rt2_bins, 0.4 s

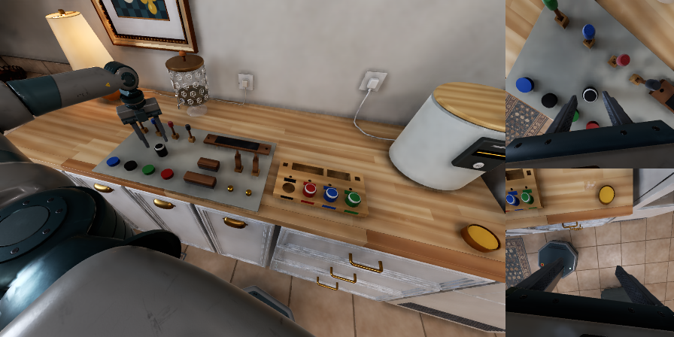R 370 -424 1227, 0 0 -100, 0 -100 0, 128. L 418 669 997, 0 0 -100, 86 -50 0, 62. Base. Head 30 50. Camera 120 39 1503, 56 32 -77, 50 -87 0

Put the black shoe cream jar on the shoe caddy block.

0 128 128 128 128 128 128 0 128 126 128 128 128 128 132 128 128 128 128 128
